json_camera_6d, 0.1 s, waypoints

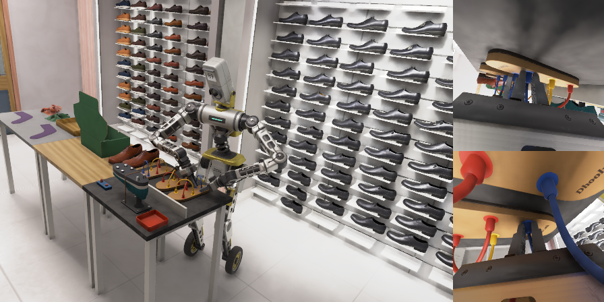R -185 203 1972, 42 90 12, 37 -28 89, 13. L -139 224 1932, -79 39 46, -37 30 -88, 12. Base. Camera 944, 10 -93 -36
{"right": {"position": [-0.185, 0.203, 1.972], "rotation": [-0.832, 0.329, 0.447, 0.365, -0.283, 0.887], "gripper": 0.013}, "left": {"position": [-0.139, 0.224, 1.932], "rotation": [0.486, 0.869, 0.096, -0.366, 0.301, -0.881], "gripper": 0.012}, "base": [0.000, 0.000, 0.000]}

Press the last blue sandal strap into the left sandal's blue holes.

{"right": {"position": [-0.189, 0.219, 1.978], "rotation": [-0.840, 0.300, 0.453, 0.370, -0.295, 0.881], "gripper": 0.000}, "left": {"position": [-0.139, 0.242, 1.938], "rotation": [0.514, 0.853, 0.089, -0.367, 0.312, -0.876], "gripper": 0.000}, "base": [0.000, 0.000, 0.000]}
